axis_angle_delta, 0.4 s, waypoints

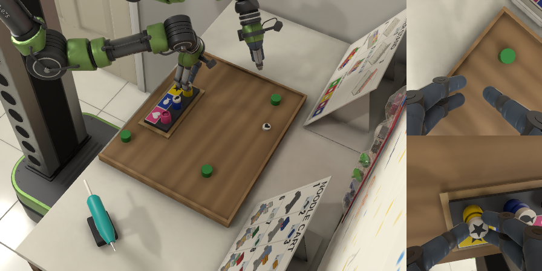R 434 116 82, -1 -11 -99, -3 -99 11, 12, tips 0 -13 142, 12 16 146, -12 16 146. L 593 260 134, 21 15 -97, 57 -83 0, 19, tips 0 19 146, 12 -18 147, -12 -18 146. Base. Camera 962 -787 1201, -28 54 -80, 87 50 3

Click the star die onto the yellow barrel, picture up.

right position: 0.1 0.0 -0.6; gripper: 1.7; thumb: 0.0 -0.3 0.0; index: 0.0 0.3 0.0; middle: 0.0 0.3 0.0
left position: 0.1 0.0 0.0; gripper: 3.0; thumb: 0.0 0.5 -0.1; index: 0.0 -0.5 0.0; middle: 0.0 -0.5 0.0
base: 0.0 0.0 0.0
